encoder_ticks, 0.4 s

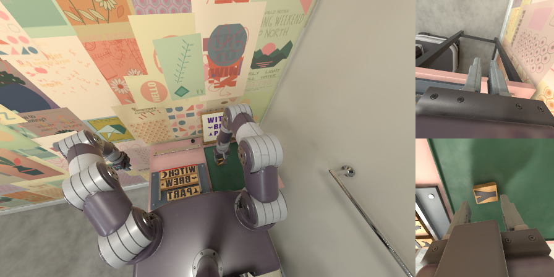R joints -1 42 46 81 -1 11 -7, 418 -185 71, 0 0 -100, 14 -99 0, 58. L joints 28 60 22 69 0 29 -118, 468 408 84, 0 0 -100, 100 0 0, 17. Torso joints 891. Base. Head -12 54. Camera 15 -14 907, 57 -12 -81, -20 -98 0
2040,2529,2566,2967,2038,2174,1974,58,2371,2734,2300,2830,2051,2373,702,17,891,0,0,2048,1916,2668

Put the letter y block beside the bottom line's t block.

2045,2581,2565,2928,2036,2161,1971,58,2370,2735,2300,2830,2051,2373,702,17,891,0,0,2048,1916,2667
